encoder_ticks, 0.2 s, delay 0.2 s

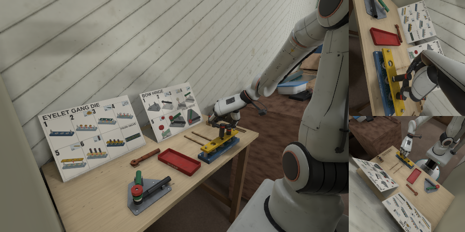R joints 49 -1 131 48 51 -151, 460 -254 129, 24 -27 -93, 79 61 3, 8, tips 25 46 154, 25 87 156, 9 64 89, -15 61 79, -31 59 72. Torso joints 510. Base. Camera 52 484 546, 66 -64 -39, -71 -71 -2
2607,2042,3543,2590,2629,328,8,25,46,154,25,87,156,9,64,89,-15,61,79,-31,59,72,510,0,0,2048

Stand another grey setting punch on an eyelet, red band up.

2606,2050,3544,2598,2625,320,0,26,54,151,26,79,152,9,64,89,-15,61,79,-30,59,72,510,0,0,2048
